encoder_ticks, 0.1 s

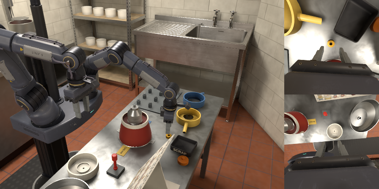R joints 2 5 14 101 -21 78 16, 402 -229 316, 0 0 -100, 1 -100 0, 40. L joints -25 70 -42 60 22 61 10, 631 135 64, -1 0 -100, 26 -97 0, 52. Torso joints 494. Base. Camera 977 -809 839, -41 77 -50, 88 47 -1
2076,2110,2211,3192,1805,2941,2235,40,1758,2840,1565,2730,2303,2746,2165,52,494,0,0,2048

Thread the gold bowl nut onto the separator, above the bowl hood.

2076,2110,2211,3192,1805,2941,2235,40,1768,2855,1572,2729,2307,2725,2164,52,494,0,0,2048
